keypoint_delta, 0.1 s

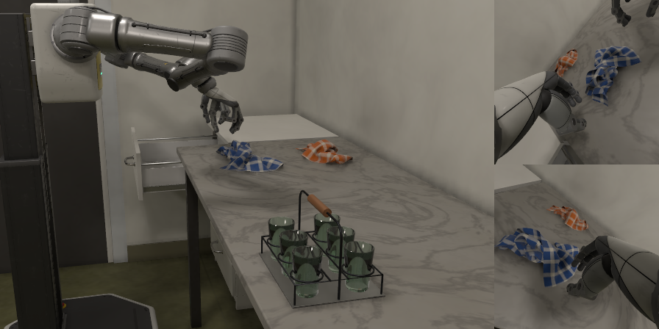R -78 372 1823, -5 100 -1, 98 5 18, 37, tips 14 24 134, 26 77 135, 7 78 136, -11 43 71. L -129 394 2100, 0 100 0, -96 0 28, 35, tips 14 -25 134, 26 -77 135, 7 -77 135, -11 -43 71. Base. Camera 1319, 0 26 96, 100 0 0

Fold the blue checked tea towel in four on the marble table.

R498518481505502501514498499t500499500i500501500m500501500r500500500 L505531485504500498497500507t500499500i500500500m500500500r500499499 B500500500
